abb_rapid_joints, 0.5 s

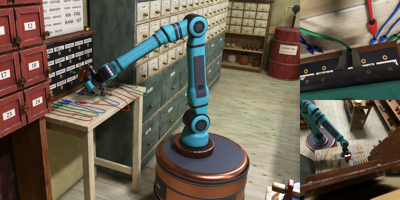R joints -41 2 119 -64 33 87, 656 366 40, 77 1 -64, -2 100 -1, 12. Camera -354 1794 678, 35 -86 -36, -92 -39 4
MoveAbsJ [-40.7,2.0,119.4,-63.8,33.3,87.5], vmax, fine, tool0;
g_MoveTo 12.2;

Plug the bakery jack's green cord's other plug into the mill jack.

MoveAbsJ [-42.9,-0.1,110.2,-51.6,41.1,74.1], vmax, fine, tool0;
g_MoveTo 0.0;
